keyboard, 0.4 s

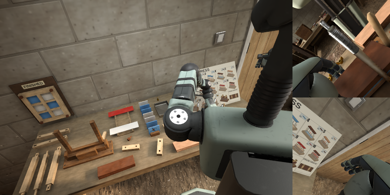R 594 453 744, 0 100 1, 23 -1 97, 81, tips 13 -10 103, 18 89 104, 3 90 105, -11 90 102. L 324 714 681, -2 100 -5, -27 4 96, 50, tips 12 -4 105, 20 -66 106, 4 -66 105, -9 -36 47. Base. Camera 779, -7 61 79, 99 12 0

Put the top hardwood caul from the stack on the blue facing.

L> x2 thumb -1 22 1 index 1 -9 1 middle -1 -11 2
